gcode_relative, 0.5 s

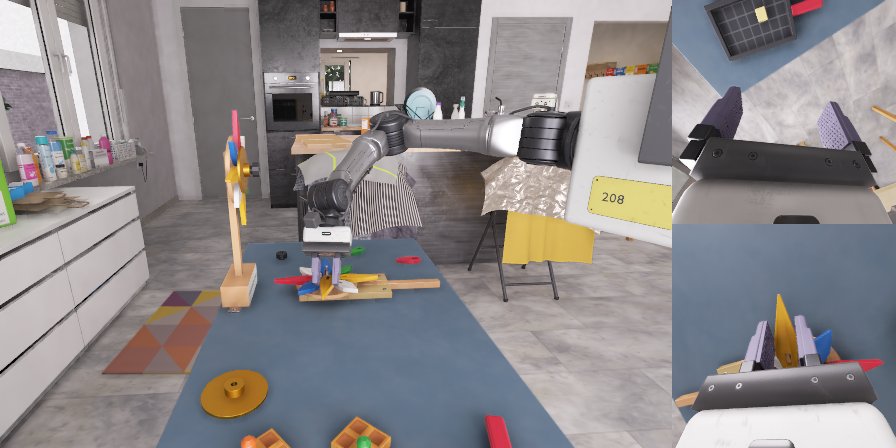R 510 -365 824, 33 44 -83, 80 -60 -1, 28. L 488 235 1048, 10 -30 -95, -93 -37 2, 94. Base. Camera 857 248 1159, -49 -82 -30, -85 52 -1

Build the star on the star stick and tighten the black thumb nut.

T1 G91 G1 X-5.3 Y-5.5 Z-4.8 A0.3 B0.0 C7.5 S0.0
